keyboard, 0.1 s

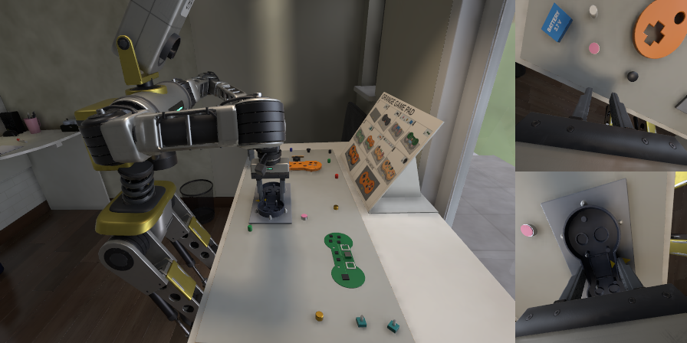R 15 439 735, 0 100 0, -100 0 10, 55. L -54 418 1032, 0 100 0, 17 0 -99, 32. Base. Camera 470, -3 43 90, 100 7 0

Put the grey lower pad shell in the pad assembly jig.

R> z11
